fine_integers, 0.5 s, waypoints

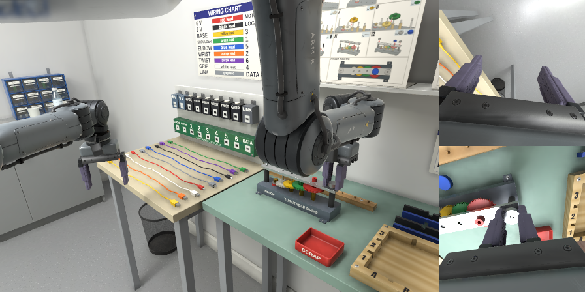R 315 -517 886, 0 0 -100, -86 -51 0, 24. L 481 108 896, 0 0 -100, 0 100 0, 94. Base. Camera -295 -109 1261, 93 -15 -35, -18 -98 -5
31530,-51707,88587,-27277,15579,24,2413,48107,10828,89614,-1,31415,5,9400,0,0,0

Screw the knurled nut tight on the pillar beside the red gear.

31543,-51698,88584,-15414,27363,17,13,48106,10799,89613,-1,31416,0,9400,7,-7,-1
